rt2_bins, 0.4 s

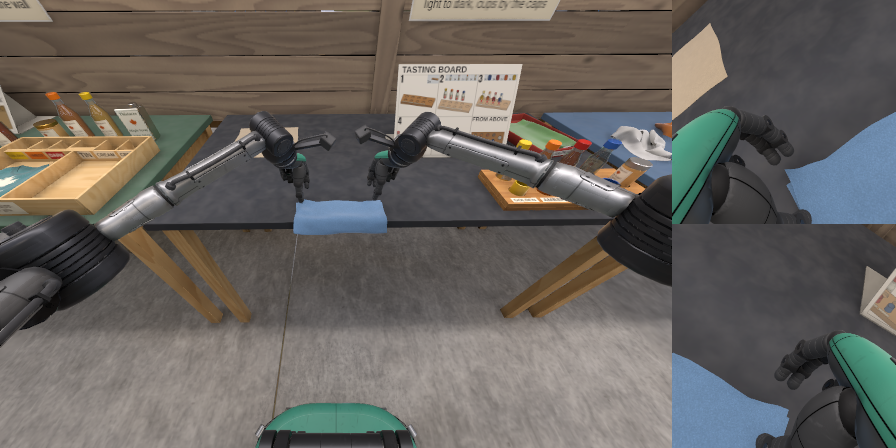R 649 -105 62, -8 18 -98, 100 0 -8, 50, tips 15 14 125, 23 79 125, 6 80 125, -10 40 66, -22 39 59. L 640 93 61, -8 -5 -100, -100 -1 8, 50, tips 15 -14 124, 24 -80 125, 6 -80 125, -10 -41 66, -21 -39 60. Base. Head 0 38. Camera 152 0 449, 68 0 -73, 0 -100 0

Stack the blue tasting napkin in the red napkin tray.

0 123 127 129 128 123 128 120 128 128 128 128 128 128 128 128 128 128 128 128 128 128 128 123 128 129 128 121 128 121 128 128 128 128 128 128 128 128 128 128 128 128 128 128 128 128 128 128 128 128
